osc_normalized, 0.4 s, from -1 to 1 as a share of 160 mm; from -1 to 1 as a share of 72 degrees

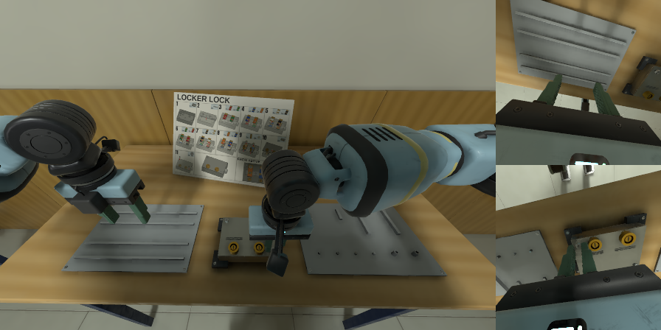R 377 -58 64, 0 0 -100, -2 100 0, 13. L 411 261 125, 0 0 -100, 0 -100 0, 60. Base. Head 0 40. Camera 208 0 444, 77 0 -64, 0 -100 0

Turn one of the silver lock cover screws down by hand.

[-0.002, 0.000, -0.017, -0.003, -0.003, 0.667, 0.76, 0.000, 0.000, 0.000, 0.000, 0.000, 0.000, -0.09, 0.000, 0.000, 0.000, 0.000, 0.000]
